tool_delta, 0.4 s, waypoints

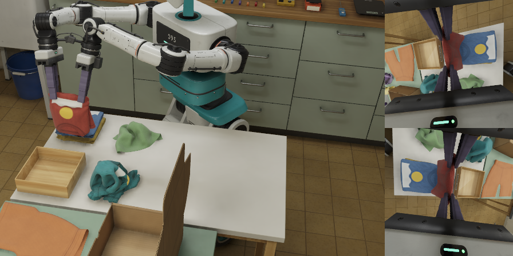R -457 981 1510, 8 93 -35, -18 -33 -93, 8. L -356 980 1495, -19 93 -31, 13 33 93, 8. Base. Camera 1184, 2 59 81, 100 -3 0

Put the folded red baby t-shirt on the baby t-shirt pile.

R490358549476501498499 L489642550525500502497
